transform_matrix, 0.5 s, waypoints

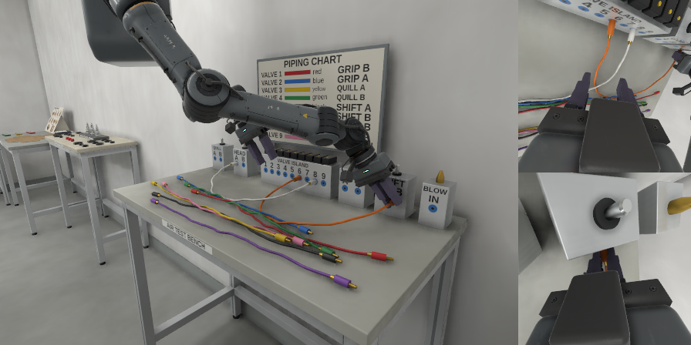R 670 -421 56, 52 -24 -82, 49 -70 52, 14. L 387 -174 134, 43 -20 -88, 52 -75 42, 50. Base. Camera 216 -1103 344, 15 95 -26, 99 -16 -3
right matrix: 0.699 0.491 0.521 0.670 0.671 -0.702 -0.239 -0.421 0.249 0.516 -0.819 0.056; gripper: 0.014
left matrix: 0.742 0.517 0.427 0.387 0.635 -0.746 -0.200 -0.174 0.215 0.420 -0.882 0.134; gripper: 0.050
base: 0.000 0.000 0.000

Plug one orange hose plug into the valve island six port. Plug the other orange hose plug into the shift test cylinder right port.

right matrix: 0.678 0.494 0.544 0.684 0.681 -0.701 -0.212 -0.406 0.276 0.514 -0.812 0.060; gripper: 0.000
left matrix: 0.742 0.518 0.425 0.385 0.635 -0.745 -0.202 -0.177 0.213 0.420 -0.882 0.133
